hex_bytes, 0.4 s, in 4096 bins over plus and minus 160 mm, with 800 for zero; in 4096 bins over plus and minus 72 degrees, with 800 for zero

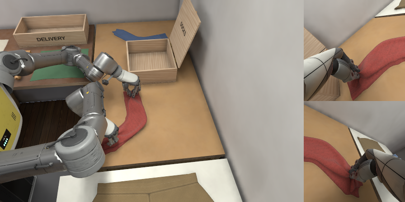R -165 861 516, 4 100 -3, 86 -5 -51, 0, tips 17 43 135, 26 54 136, 7 53 136, -11 51 132. L -89 861 781, 5 100 0, -100 5 -2, 0, tips 17 -40 135, 26 -53 135, 6 -54 136, -11 -51 132. Base. Camera 1697, 1 76 65, 100 -1 0

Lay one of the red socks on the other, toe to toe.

7E77A686C800801805E547D06A583582593783C80591D81E8009068137E88548737FE7FD807DF77D39408328226C282C8106DB8237FA6DF813800800800
